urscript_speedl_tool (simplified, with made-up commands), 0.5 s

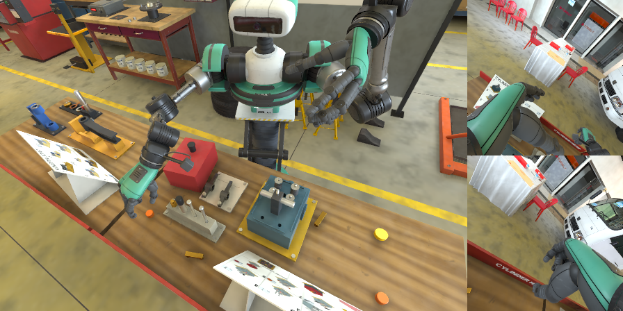R -307 538 324, -24 97 -7, -56 -20 -81, 30, tips 15 16 124, 15 77 126, 6 44 75, -10 40 66, -22 39 60. L 100 224 358, -89 45 -7, -16 -17 97, 96, tips 15 12 123, 21 -106 124, 4 -106 125, -13 -107 122, -28 -104 102. Base. Camera 1647, -7 73 68, 100 10 0

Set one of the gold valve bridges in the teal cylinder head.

right: speedl(in_tool([0.132, -0.025, 0.177, 0.01, -0.50, -0.47]), a=5)
right: rq_move(177)
right: set_thumb([0.000, 0.000, 0.000])
right: set_index([0.000, 0.000, 0.000])
right: set_middle([0.000, 0.000, 0.000])
right: set_ring([0.000, 0.000, 0.000])
right: set_little([0.000, 0.000, 0.000])
left: speedl(in_tool([0.000, 0.000, 0.000, 0.00, 0.00, 0.00]), a=5)
left: rq_move(0)
left: set_thumb([0.000, 0.000, 0.000])
left: set_index([0.000, 0.000, 0.000])
left: set_middle([0.000, 0.000, 0.000])
left: set_ring([0.000, 0.000, 0.000])
left: set_little([0.000, 0.000, 0.000])
set_base([0.000, 0.000, 0.000])
